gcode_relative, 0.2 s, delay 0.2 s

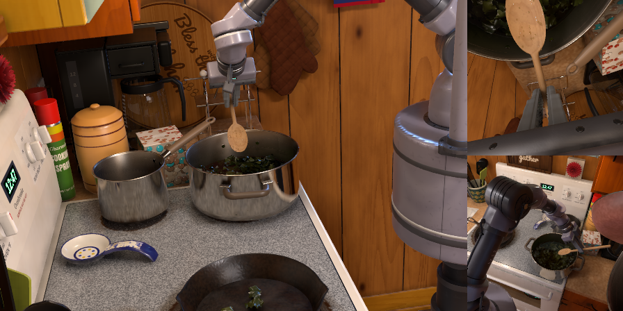R 570 127 206, 43 -44 -79, 71 71 0, 10. Camera -388 1291 716, 58 -70 -40, -79 -61 -8

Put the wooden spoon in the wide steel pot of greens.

G91 G1 X-8.5 Y8.2 Z-19.7 A0.9 B0.7 C0.4 S0.0
